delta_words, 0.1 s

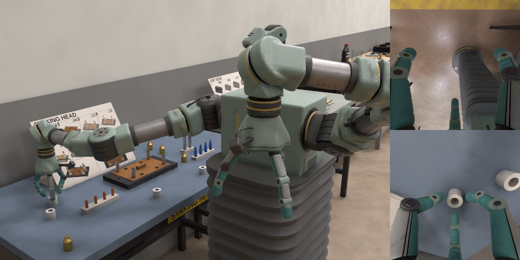R -545 653 1344, 0 100 0, -59 0 -81, 45, tips 0 -30 147, 26 15 147, -27 15 147. L 117 332 678, 0 100 0, -99 0 14, 142, tips 0 82 147, 71 -41 147, -71 -41 147. Base. Camera 698, -1 30 95, 100 2 0

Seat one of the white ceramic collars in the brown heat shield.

R down 18 tipaway 0 open 1t500500500i500500500m500500500 L right 0 tipaway 0
